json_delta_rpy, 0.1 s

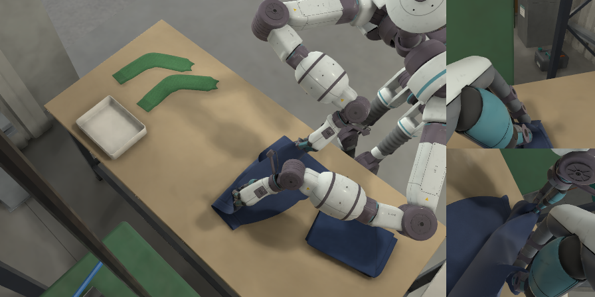R 526 111 216, 23 -49 -84, 90 43 0, 0, tips 21 51 150, 28 72 154, 6 71 154. L 834 187 158, 23 -48 -85, -91 -40 -2, 0, tips 22 -46 154, 29 -67 155, 6 -64 153. Base. Camera 1100 779 1677, -16 -46 -88, -93 37 -2

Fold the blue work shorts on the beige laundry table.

{"right": {"position": {"x": -3.8, "y": 8.0, "z": -6.1}, "rotation": {"roll": -0.4, "pitch": -0.3, "yaw": -0.1}}, "left": {"position": {"x": -2.5, "y": 5.6, "z": -4.0}, "rotation": {"roll": -0.4, "pitch": -0.3, "yaw": -0.4}}}
